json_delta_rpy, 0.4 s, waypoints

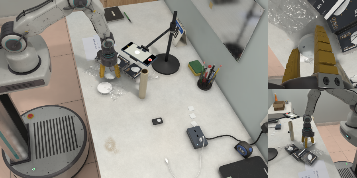R 470 -20 43, 4 0 -100, 97 23 3, 78. Camera 273 -980 1123, 21 59 -78, 96 -28 4

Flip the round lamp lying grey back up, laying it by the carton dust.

{"arm": {"position": {"x": 2.5, "y": -36.6, "z": 4.9}, "rotation": {"roll": 2.8, "pitch": -7.3, "yaw": -23.2}, "grip": 0.69}}
